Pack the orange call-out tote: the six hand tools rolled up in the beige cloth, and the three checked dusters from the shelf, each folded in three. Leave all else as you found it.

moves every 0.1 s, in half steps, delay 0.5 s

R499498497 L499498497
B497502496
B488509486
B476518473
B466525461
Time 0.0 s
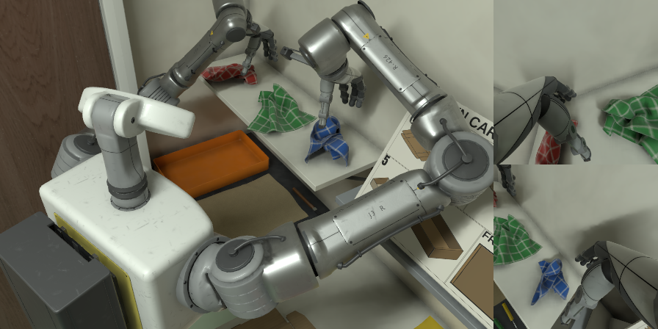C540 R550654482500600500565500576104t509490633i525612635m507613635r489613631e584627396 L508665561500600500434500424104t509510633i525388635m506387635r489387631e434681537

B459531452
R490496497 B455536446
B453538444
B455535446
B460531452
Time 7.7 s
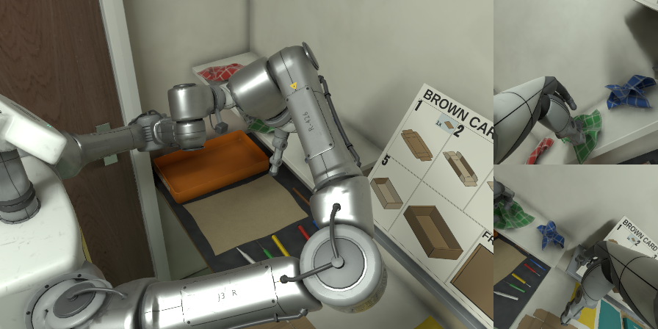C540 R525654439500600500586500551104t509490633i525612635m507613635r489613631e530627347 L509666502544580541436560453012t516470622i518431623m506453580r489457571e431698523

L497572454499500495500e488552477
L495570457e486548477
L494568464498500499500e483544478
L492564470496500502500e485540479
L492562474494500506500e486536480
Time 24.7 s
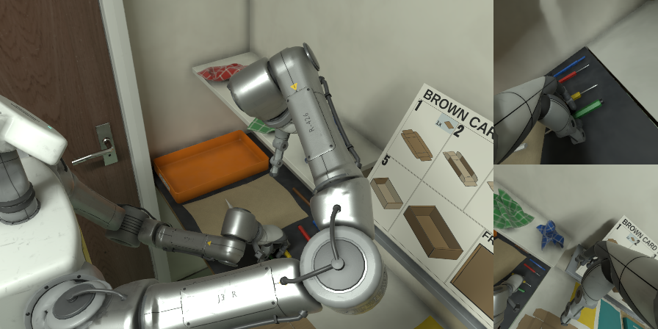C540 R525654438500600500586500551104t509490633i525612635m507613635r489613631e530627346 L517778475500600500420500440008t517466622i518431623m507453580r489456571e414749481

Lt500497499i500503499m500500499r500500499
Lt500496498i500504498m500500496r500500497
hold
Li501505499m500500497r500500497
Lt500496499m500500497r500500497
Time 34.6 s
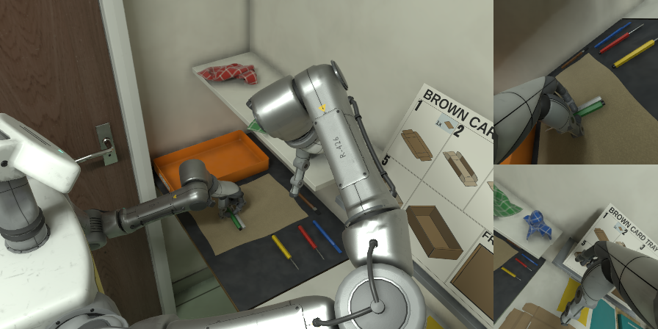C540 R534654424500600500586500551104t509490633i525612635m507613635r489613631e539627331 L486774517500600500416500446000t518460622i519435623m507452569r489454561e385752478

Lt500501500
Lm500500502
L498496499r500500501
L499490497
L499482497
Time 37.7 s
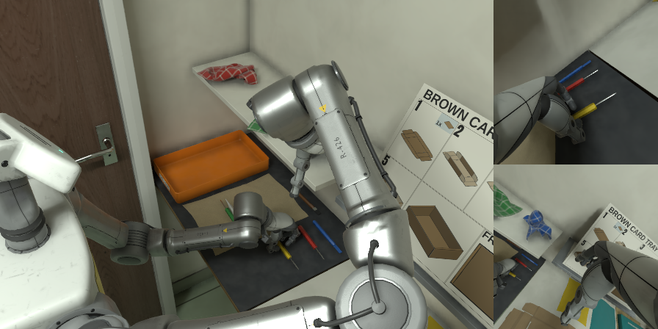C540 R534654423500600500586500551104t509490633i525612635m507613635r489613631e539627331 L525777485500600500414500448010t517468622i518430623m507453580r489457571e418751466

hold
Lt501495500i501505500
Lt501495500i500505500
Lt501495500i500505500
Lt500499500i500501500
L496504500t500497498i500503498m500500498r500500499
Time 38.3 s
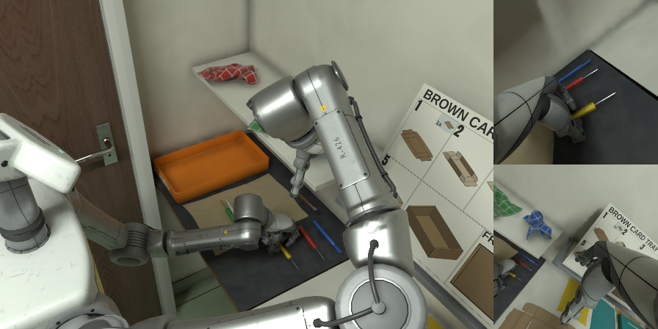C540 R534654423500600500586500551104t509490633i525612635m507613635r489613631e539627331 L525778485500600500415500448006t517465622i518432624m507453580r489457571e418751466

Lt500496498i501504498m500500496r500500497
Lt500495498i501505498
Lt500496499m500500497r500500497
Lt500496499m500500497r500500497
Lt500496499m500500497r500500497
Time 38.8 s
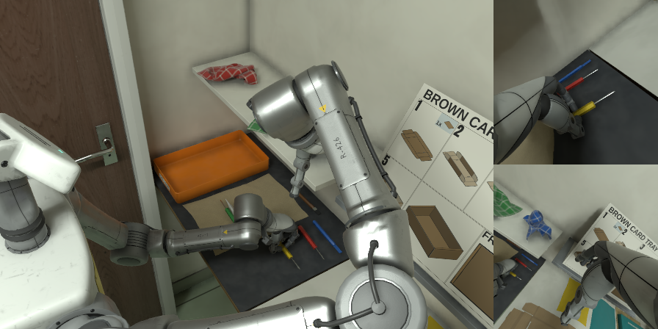C540 R534654423500600500586500551104t509490633i525612635m507613635r489613631e539627331 L525778485500600500415500448001t518461622i519435623m507453580r489457571e418751466

Lt500496499m500500497r500500497
Lt500496499m500500497r500499497
L498500499
L498494499t500496499m500499497r500499498
L497488501
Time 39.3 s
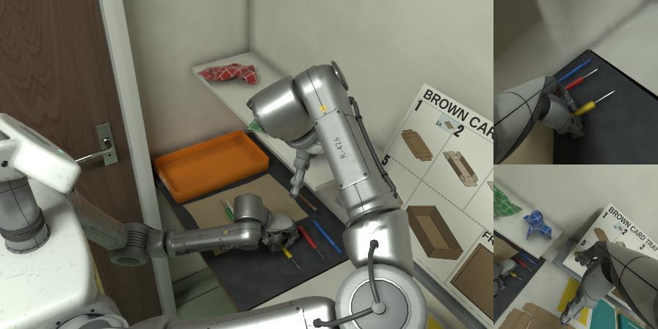C540 R534654423500600500586500551104t509490633i525612635m507613635r489613631e539627331 L525778485500600500415500448000t518460622i519435623m507453575r489456567e418751466

L497482501
L498478499t500496499r500499499
L498476499t500496498
L490476505t500496498
L475474518t500496498
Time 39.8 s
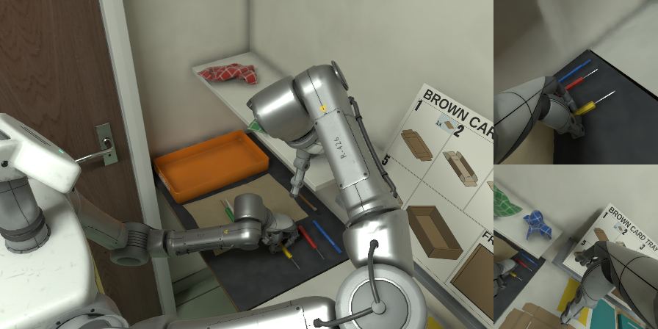C540 R534654423500600500586500551104t509490633i525612635m507613635r489613631e539627331 L525777485500600500415500448000t518460622i519436623m507452570r489455563e419751466

L455474532
L436474545
L423474554
L421478558500498500500e440498538
L425486555
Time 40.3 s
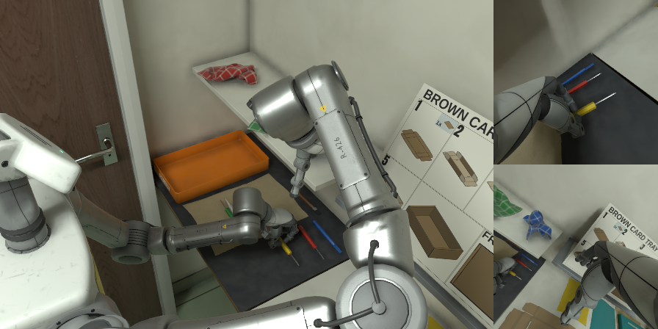C540 R534654423500600500586500551104t509490633i525612635m507613635r489613631e539627331 L523772486500600500415500448000t518459622i519437623m507452569r489454561e419751467

L431494549
L436498545
L438502545
L438504545
L440506541500498500500
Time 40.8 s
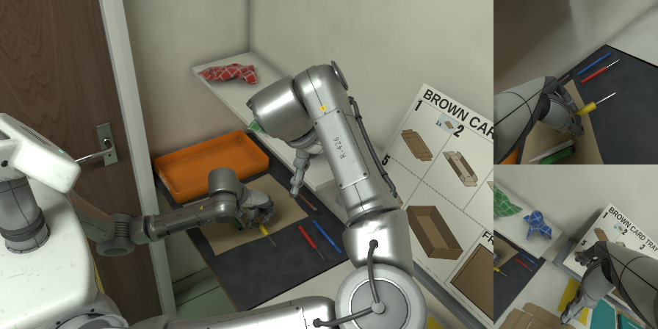C540 R534654423500600500586500551104t509490633i525612635m507613635r489613631e539627331 L504766501500600500415500447000t518459622i519437623m507452569r489454561e403751476

L446508535
L455508532
L468508523t499496499
L479512515
L490514508
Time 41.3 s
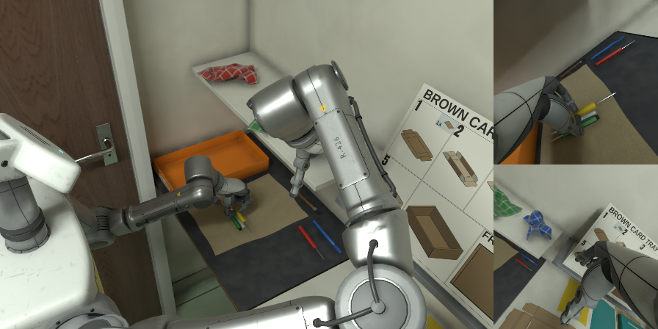C540 R534654424500600500586500551104t509490633i525612635m507613635r489613631e539627331 L488767514500600500416500446000t518459622i519437623m507452569r489454561e387750480

L494518506
L496518502
L497516501t499496498
L498510499t499496498
L498504499t499496498
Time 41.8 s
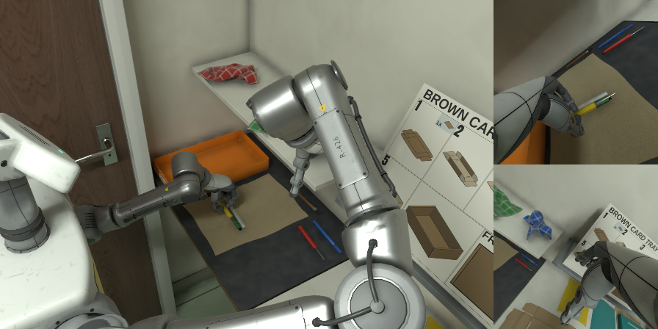C540 R534654424500600500586500551104t509490633i525612635m507613635r489613631e539627331 L480770519500600500416500446000t518459622i519437623m507452569r489454561e380750481

Lt499496499
Lt499496499
Lt499496499
Lt500498499i500502500
Lt500500499i500501500
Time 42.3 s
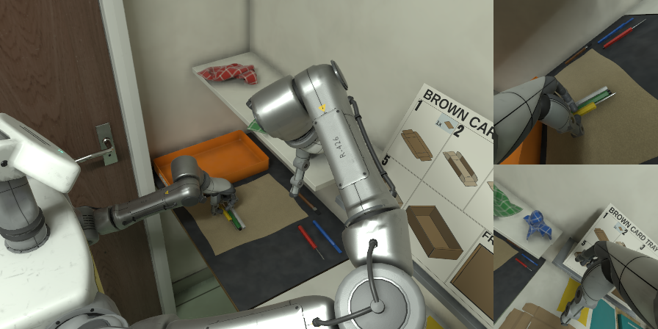C540 R534654424500600500586500551104t509490633i525612635m507613635r489613631e539627331 L480774520500600500416500446000t518459622i519437623m507452569r489454561e379750480

Lt500501500i500499500
Lt500501500
Lt500501500i500498500
Lt499505500i499496500m500501503r500501503
Lt499507500i499494500m500501506r500501506
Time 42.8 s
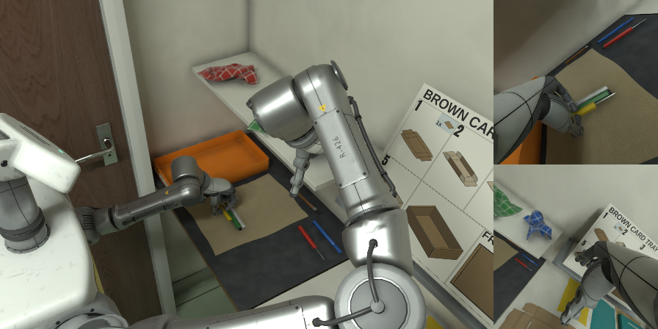C540 R534654424500600500586500551104t509490633i525612635m507613635r489613631e539627331 L480774520500600500416500446000t518460622i519436623m507452569r489454561e379750480

Lt499506500i499496500m500500507r500502507
Lm499500506r500501506
Lm499500505
L500498500m500500502r500500502
Lm500500502
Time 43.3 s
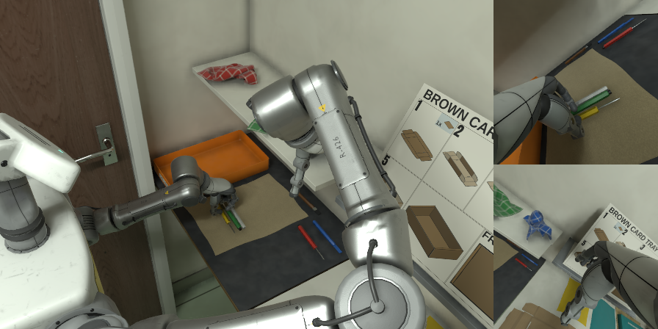C540 R534654424500600500586500551104t509490633i525612635m507613635r489613631e539627331 L480774520500600500416500446006t517464622i518432623m507453572r489455564e379750480

L501496498
L499490497
L500482496
L500474496
L506474494
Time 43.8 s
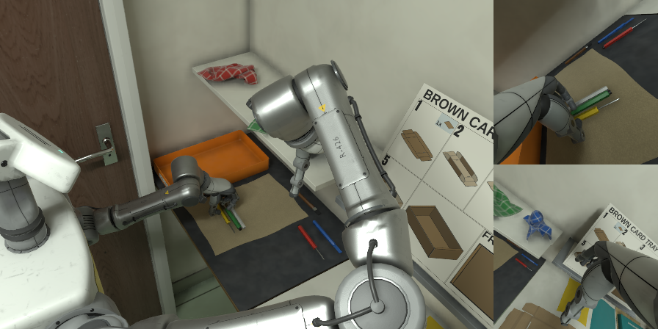C540 R534654424500600500586500551104t509490633i525612635m507613635r489613631e539627331 L480774521500600500416500446010t517468622i518430623m507453579r489456571e379750480

L515480490
L534486483500502500500
L558488477500504500500
L580490468500506500500
L594492463500506500500
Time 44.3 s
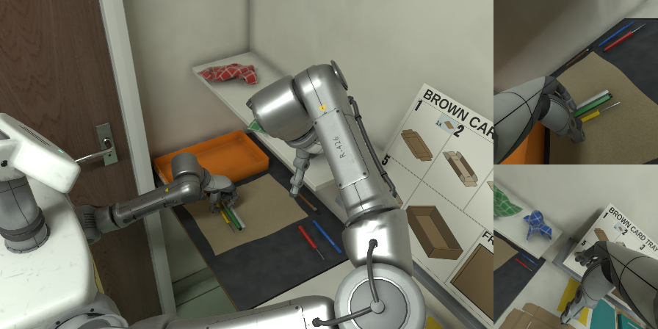C540 R534654424500600500586500551104t509490633i525612635m507613635r489613631e539627331 L481770520500600500416500446010t517468622i518430623m507453580r489456571e381750481

L599494464500504500500
L594494463500504500500
L586494465501504498500
L580498468
L580502468501502498500
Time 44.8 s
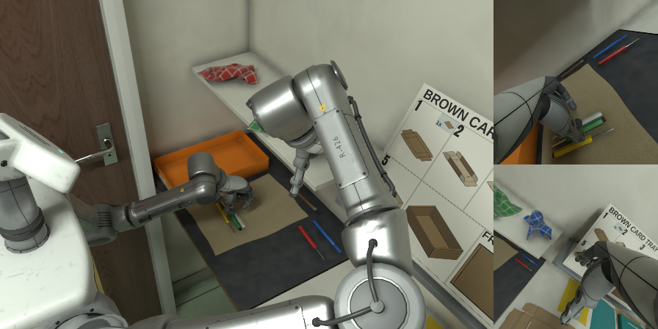C540 R534654424500600500586500551104t509490633i525612635m507613635r489613631e539627331 L495767514500600499414500449010t517468622i518430623m507453580r489456571e391749482

L580504468
L578506467501502498500
L575508468
L569510471
L558510477
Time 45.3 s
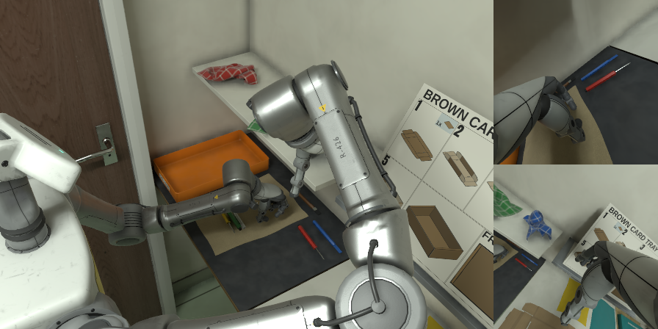C540 R534654423500600500586500551104t509490633i525612635m507613635r489613631e539627331 L519767505499600499413499451010t517468622i518430623m507453580r489456571e414746479

L541510482501502498500e535482493
L525512489e519486504
L511514497e507490509
L501518498e500494512
L498518499e498496508
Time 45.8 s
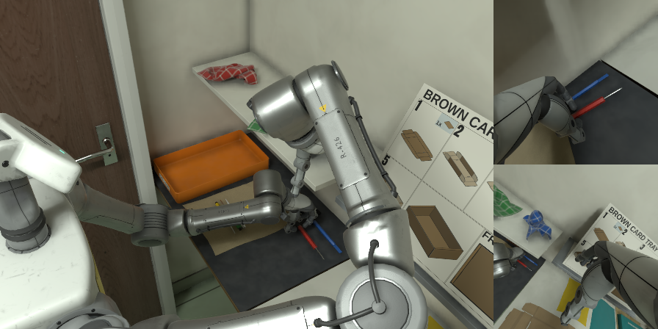C540 R534654423500600500586500551104t509490633i525612635m507613635r489613631e539627331 L540770497499600500412499452010t517468622i518430623m507453580r489456571e432741474

L498520499e499500502
L497518501
L496514500
L497508498
L498504499
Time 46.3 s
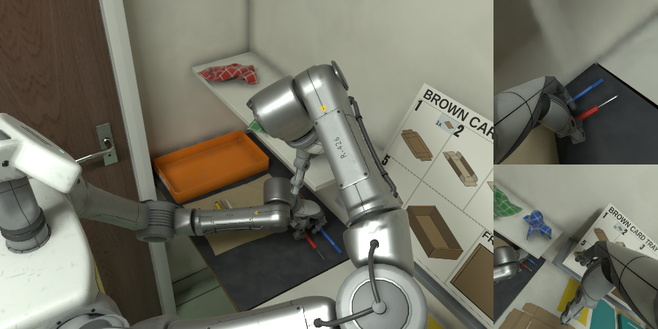C540 R534654423500600500586500551104t509490633i525612635m507613635r489613631e539627331 L545774495500600500412500453010t517468622i518430623m507453580r489456571e436738475

Li500501501
hold
hold
Lt500497501i500502501
Lt501496500i501504500
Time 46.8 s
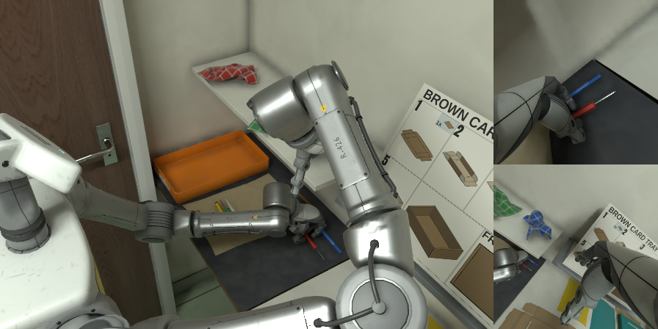C540 R534654423500600500586500551104t509490633i525612635m507613635r489613631e539627331 L545778495500600500412500453010t517468622i518430623m507453580r489456571e435739474

Lt501495500
Lt501495500i501505500
Lt501495500i500504500
Lt501495500i500504501
Lt500499500i500501500
Lt500497498i500504498m500500498r500500499
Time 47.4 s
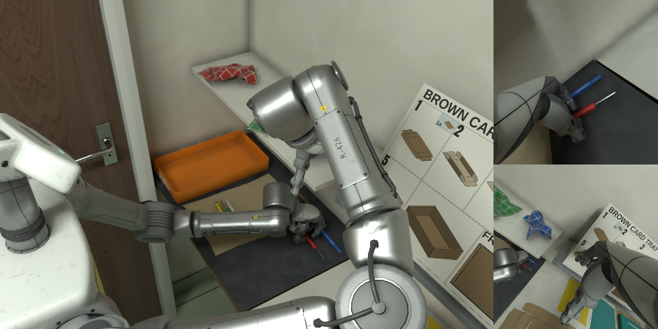C540 R534654423500600500586500551104t509490633i525612635m507613635r489613631e539627331 L545778495500600500412500453005t517464622i519433623m507453580r489456571e435739474

Lt500496498m500500496r500500497
Lt501495498i501505498
Lt500495499m500500497r500500497
Lt500495499m500500497r500500497
Lt500495499m500500497r500500497
L497498498t500496499m500500497r500500497
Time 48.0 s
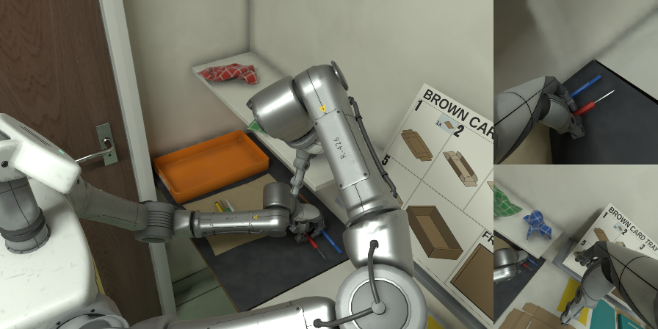C540 R534654423500600500586500551104t509490633i525612635m507613635r489613631e539627331 L545778495500600500412500453000t518461622i519435623m507453579r489456570e435739474

L497494498t500496499m500500497r500499497
L497488501
L497482501t500496498m500499498
L498480499t500496498i500504499r500499499
L498480499t500496498m500499499
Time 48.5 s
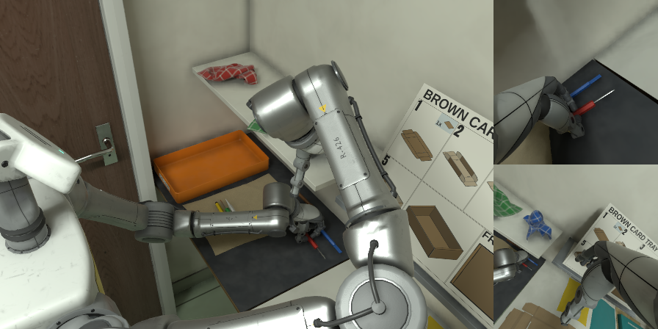C540 R534654423500600500586500551104t509490633i525612635m507613635r489613631e539627331 L545778495500600500412500453000t518460622i519435623m507453573r489456565e435739474

L491480504t500496499
L475480511500498500500t500496499
L455482520
L434482528500498500500t500495498
L417482537
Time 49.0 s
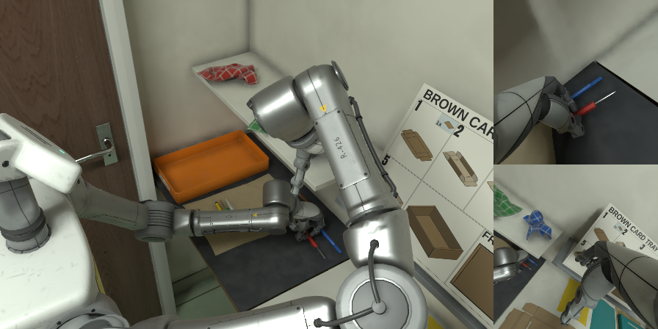C540 R534654423500600500586500551104t509490633i525612635m507613635r489613631e539627331 L545775495500600500412500453000t518459622i519436623m507452570r489455563e435739475

L408484541499498502500
L410488542499498502500
L416492538t500495498i501504498
L421496534499498502500t500495498
L425498532t500495498
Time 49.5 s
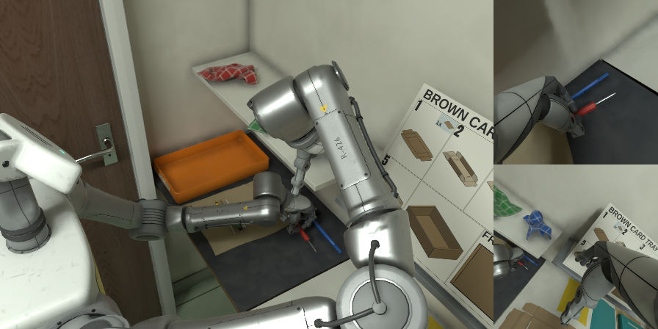C540 R534654423500600500586500551104t509490633i525612635m507613635r489613631e539627331 L536771499500600500412500452000t518459622i519437623m507452570r489454562e428741478

L428498531500498500500t500495499e438500519
L427500533500498500500t499495499
L429500532t499495498
L433502530499498502500t499495498
L441502525t499496498
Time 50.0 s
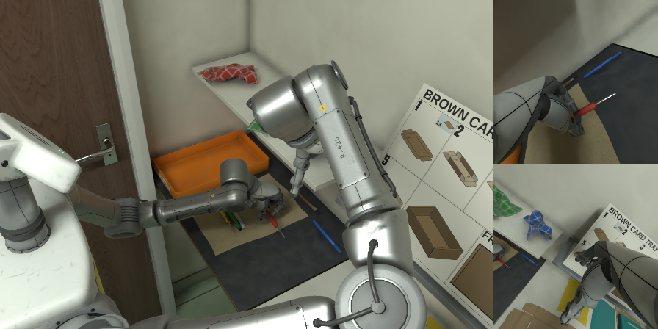C540 R534654424500600500586500551104t509490633i525612635m507613635r489613631e539627331 L512768510500600500413500450000t518459622i519437623m507452570r489454562e405745485

L451502520t499496498
L465502516500498500500t499496498
L479504508500498500500t499495498
L489508503t499495499
L493512500t499495499
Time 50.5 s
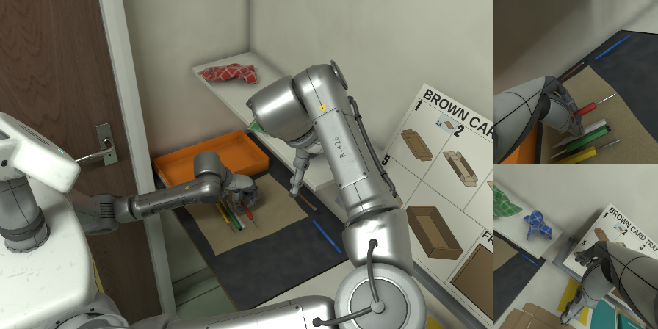C540 R534654424500600500586500551104t509490633i525612635m507613635r489613631e539627331 L495768519500600500414500449000t518459622i519437623m507452570r489454562e391745488

L496516500t499495498
L496516500t499496498
L498510499t499496498
L498504499t499496498
Lt499495498
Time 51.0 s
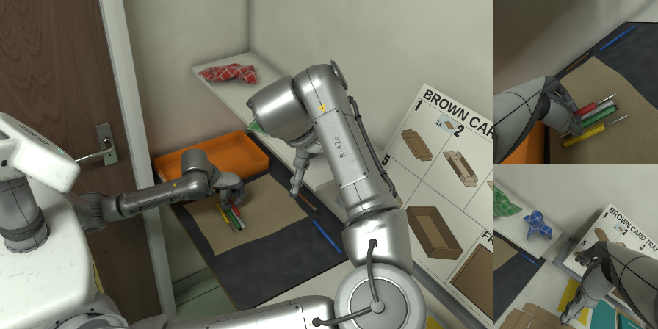C540 R534654424500600500586500551104t509490633i525612635m507613635r489613631e539627331 L487770522500600500415500448000t518459623i519437623m507452570r489454562e383745488

Lt499495498
L499498497t499495498
Lt499495498
Lt499495498
L499498497t499495498
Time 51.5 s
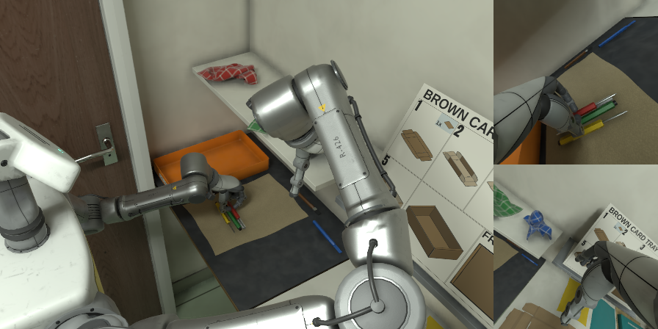C540 R534654424500600500586500551104t509490633i525612635m507613635r489613631e539627331 L486774523500600500415500448000t518459622i519437623m507452570r489454562e382746487

Lt499495498
Lt499495498
Lt499495498
Lt499495498
Lt499497499i500503499
L499498497t500499500i500501500
L498498496t500501500i500499500
hold
L497498498t500501500i500499500
L497494498t500501500i500499500
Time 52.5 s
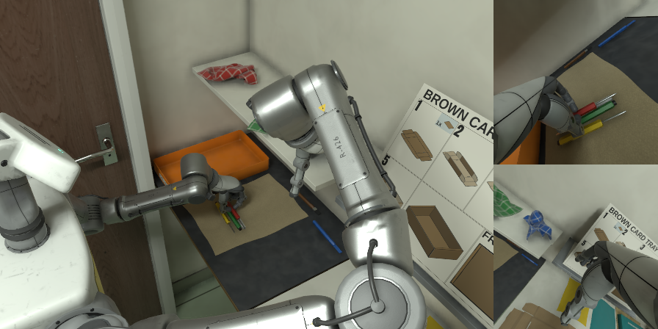C540 R534654424500600500586500551104t509490633i525612635m507613635r489613631e539627331 L486774523500600500415500448000t518459622i519437623m507452570r489454562e382746487

L499486497t499507500i499495500m500501505r500501504
L500478496t499508499i499494500m500501507r500501506
L503474495t499506500m500501508r500501506
L509478493i500499500m500500505r500501505
L518484490t500501500
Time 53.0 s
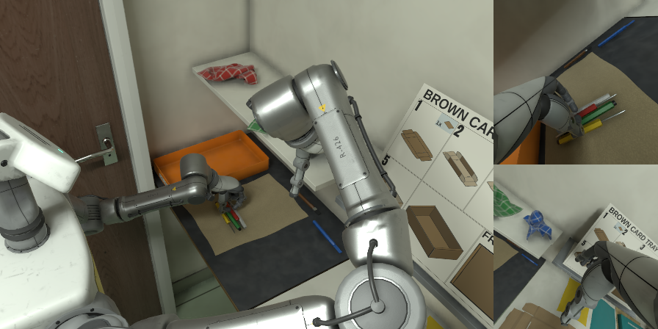C540 R534654424500600500586500551104t509490633i525612635m507613635r489613631e539627331 L486774522500600500415500448001t518460623i519435623m507452570r489454562e382746487

L540488484m500500502r500501502
L562490479501502498500r500500501
L584492473
L596492469
L600492469503502499500
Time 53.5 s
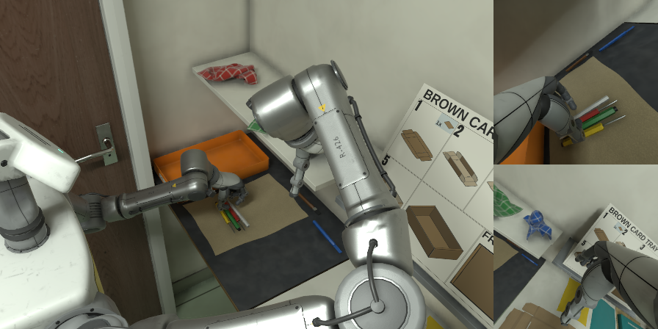C540 R534654424500600500586500551104t509490633i525612635m507613635r489613631e539627331 L487769521500600500415500448010t517468622i518430623m507453579r489456570e383745488

L598494468
L590496470
L582496472
L579498473502500497500
L582502472
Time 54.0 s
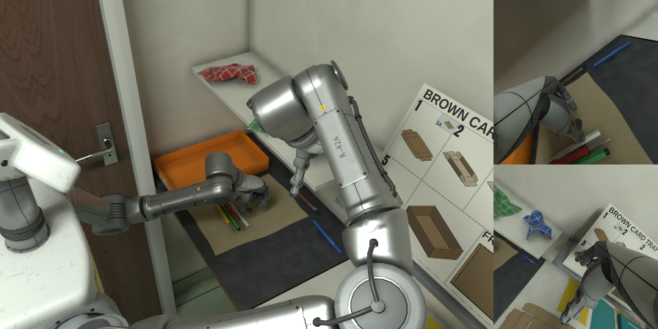C540 R534654424500600500586500551104t509490633i525612635m507613635r489613631e539627331 L510767514500600500414500449010t517468622i518430623m507453580r489456571e405744487

L582506472
L582506472500500496500
L576508474
L570508477502500497500
L559510479
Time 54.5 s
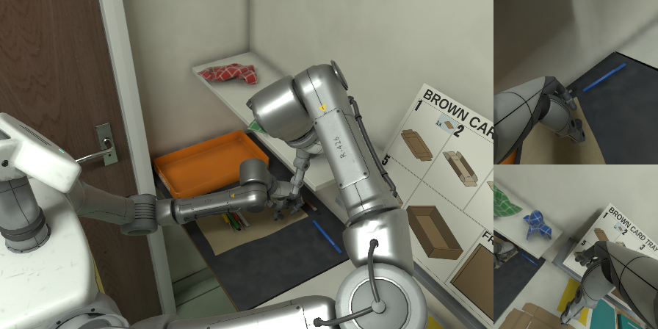C540 R534654423500600500586500551104t509490633i525612635m507613635r489613631e539627331 L531767507501600501414501450010t517468622i518430623m507453580r489456571e422741483

L547510484e542470492
L531512488e525474505
L514512497e515484507
L503514499e506494501
L497518501
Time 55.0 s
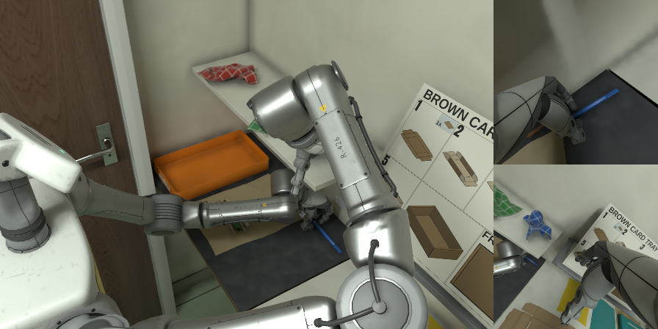C540 R534654423500600500586500551104t509490633i525612635m507613635r489613631e539627331 L552770501502600501414502450010t517468622i518430623m507453580r489456571e441734476

L497520501
L498518499
L497516498
L497512498
L497506501
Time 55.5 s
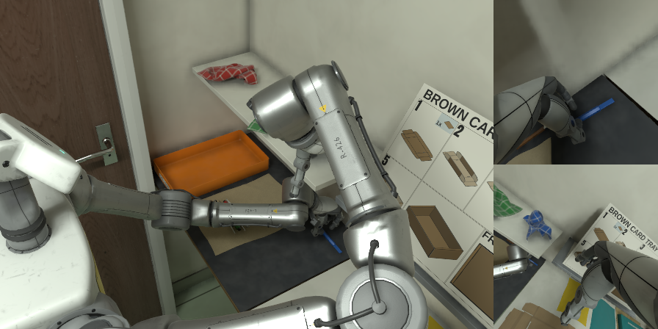C540 R534654423500600500586500551104t509490633i525612635m507613635r489613631e539627331 L559774499502600502414503450010t517468622i518430623m507453580r489456571e447729475

hold
Lt500498500i500501500
Lt500496499i500504499m500500497r500500497
Lt500496499
Lt500496499i500504499m500500496r500500497
